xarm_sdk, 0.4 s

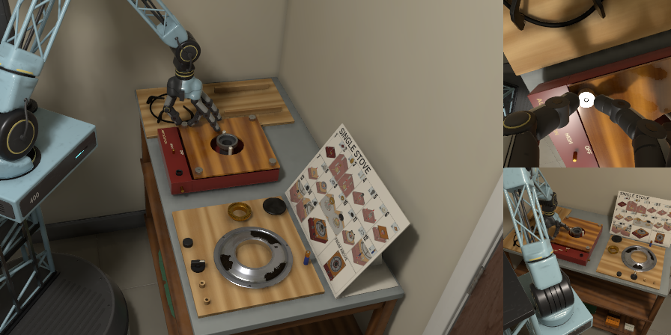R 307 535 102, 0 0 -100, 95 31 0, 17, tips 0 -22 176, 30 111 167, 0 19 178, -30 112 167. Base. Camera 999 -851 1247, -23 72 -65, 93 37 8
arm.set_servo_cartesian([306.9, 535.3, 102.4, 179.7, 0.1, 107.8])
arm.set_gripper_position(97)
arm.move_thumb(0.0, -21.9, 175.9)
arm.move_index(30.3, 111.1, 167.1)
arm.move_middle(0.0, 18.7, 177.9)
arm.move_ring(-30.3, 112.2, 166.7)
base.move(0.0, 0.0, 0.0)

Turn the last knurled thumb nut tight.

arm.set_servo_cartesian([307.1, 535.2, 101.1, 180.0, 0.0, 62.1])
arm.set_gripper_position(37)
arm.move_thumb(0.0, -16.4, 174.5)
arm.move_index(30.3, 112.2, 167.0)
arm.move_middle(0.0, 13.3, 175.8)
arm.move_ring(-30.3, 112.1, 166.8)
base.move(0.0, 0.1, 0.0)
